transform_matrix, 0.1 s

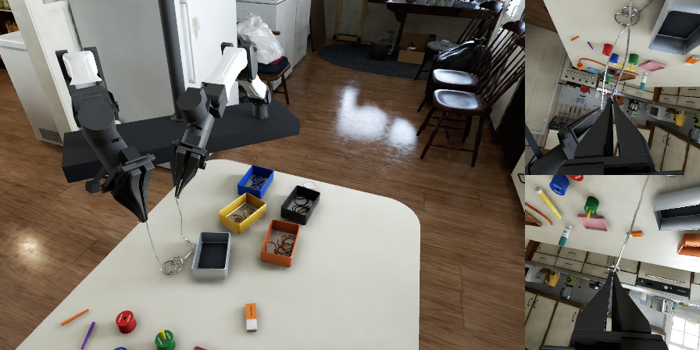R 668 -224 207, 72 32 -61, -52 84 -17, 2. L 574 -137 172, 70 -54 -47, 43 84 -32, 2. Camera 1220 -210 679, -74 33 -59, 40 92 2
right matrix: -0.454 -0.520 0.723 0.668 -0.442 0.837 0.324 -0.224 -0.774 -0.172 -0.610 0.207; gripper: 0.002
left matrix: -0.564 0.434 0.702 0.574 -0.019 0.843 -0.537 -0.137 -0.825 -0.316 -0.468 0.172; gripper: 0.002

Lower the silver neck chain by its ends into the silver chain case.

right matrix: -0.386 -0.494 0.779 0.670 -0.416 0.847 0.331 -0.221 -0.823 -0.197 -0.532 0.250; gripper: 0.000
left matrix: -0.503 0.422 0.754 0.589 -0.169 0.808 -0.565 -0.144 -0.848 -0.412 -0.335 0.219; gripper: 0.000
